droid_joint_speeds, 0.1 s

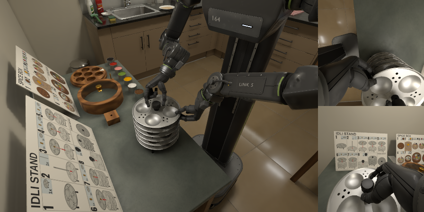R joints -1 27 -42 130 -19 -78 103, 414 -87 190, 37 46 -81, 77 -64 -1, 28, tips 13 10 105, 13 66 106, 6 37 58, -8 34 50, -18 34 45. L joints 78 31 -126 122 26 -40 -117, 368 -11 156, 43 -82 -37, 23 -30 93, 0, tips 13 -32 103, 20 -42 103, 5 -43 104, -8 -32 49, -18 -35 43. Torso joints 921. Base. Camera 746 297 632, -50 -55 -67, -72 69 -2

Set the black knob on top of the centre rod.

[0.16, 0.32, 0.03, 0.07, 0.66, 0.24, -0.40, 0.66, 0.000, 0.000, 0.000, 0.000, 0.000, 0.000, 0.000, -0.002, 0.012, 0.000, 0.000, 0.000, 0.001, -0.003, 0.015, 0.00, 0.00, 0.00, 0.00, 0.00, 0.00, 0.00, 1.00, 0.000, 0.000, 0.000, 0.000, 0.000, 0.000, 0.000, 0.000, 0.000, 0.000, 0.000, 0.000, 0.000, 0.000, 0.000, 0.000, 0.000, 0.000, 0.00]
